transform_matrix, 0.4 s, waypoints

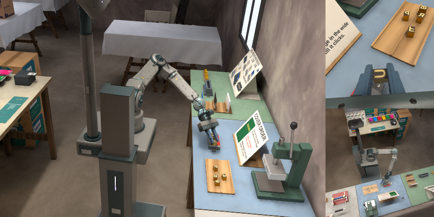R 175 -459 79, -60 -49 -63, -63 77 -1, 23. Base. Camera -1305 -346 1107, 86 11 -50, 16 -99 6
matrix: -0.493 -0.634 -0.596 0.175 -0.397 0.774 -0.494 -0.459 0.774 -0.007 -0.633 0.079; gripper: 0.023
base: 0.000 0.000 0.000

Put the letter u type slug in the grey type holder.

matrix: -0.611 -0.203 -0.765 0.236 -0.123 0.979 -0.161 -0.457 0.782 -0.004 -0.623 0.072; gripper: 0.012
